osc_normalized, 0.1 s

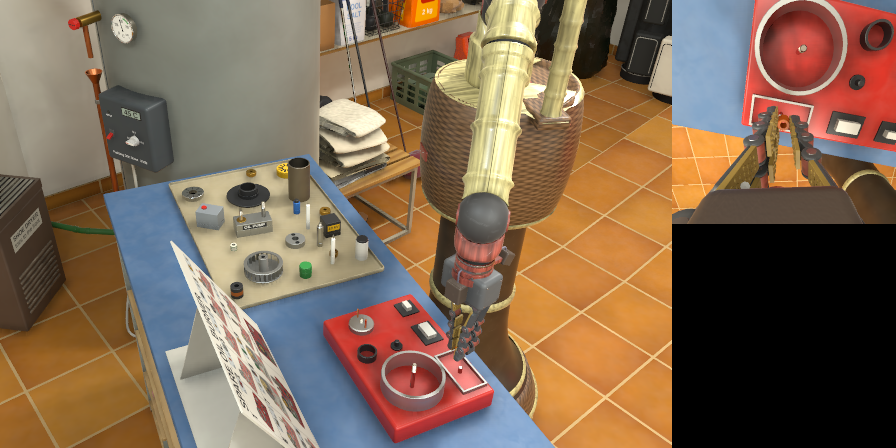R 308 673 121, 0 -1 -100, 51 -86 1, 13. Base. Camera 685 1513 997, -14 -81 -57, -99 15 2

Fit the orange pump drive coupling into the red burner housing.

[-0.005, 0.006, -0.039, 0.000, 0.000, 0.000, 0.89, 0.000, 0.000, 0.000]
